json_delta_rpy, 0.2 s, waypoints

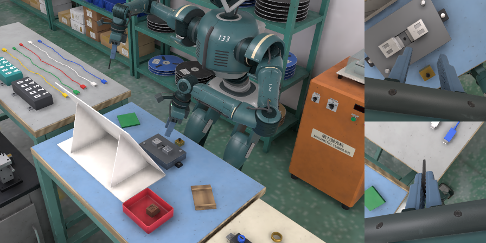R 318 -424 176, 24 -9 -97, -67 -73 -10, 5. L 426 80 88, 25 -22 -94, -68 -74 -1, 42. Base. Camera 1211 961 956, -57 -59 -58, -73 69 2

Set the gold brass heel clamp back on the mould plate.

{"right": {"position": {"x": 0.5, "y": 0.2, "z": 0.4}, "grip": 0.00}, "left": {"position": {"x": -14.4, "y": 5.7, "z": 1.0}, "rotation": {"roll": -0.5, "pitch": 0.1, "yaw": -15.0}}, "base": {"forward": 0.3, "left": -0.2, "turn_left": 0.0}}
